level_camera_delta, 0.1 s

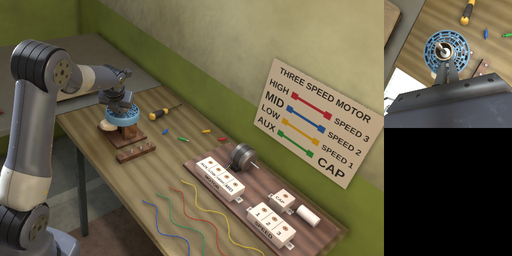R -162 733 1039, 6 87 49, 99 -1 -10, 7. Base. Camera 869, 9 60 80, 99 -14 0

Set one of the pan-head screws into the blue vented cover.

R501502500500500500493
